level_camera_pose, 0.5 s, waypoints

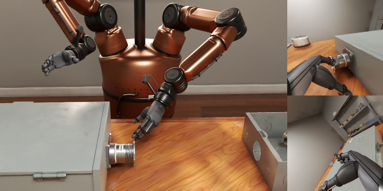R -263 343 943, 35 -5 -94, -93 11 -35, 81, tips 13 -10 103, 18 89 104, 3 90 105, -11 90 102. L -27 547 878, -71 71 -4, -4 1 100, 81, tips 13 11 103, 20 -89 104, 6 -84 106, -8 -34 55. Camera 634, 0 44 90, 100 0 0
R434586486535495406407511465081t500500500i500500500m500500500r500500500 L493637470429571496496501600081t500500500i500500500m500500500r500500500

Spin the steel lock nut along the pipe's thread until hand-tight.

L493641452429571497496500600081t500501500i500499500m499496499
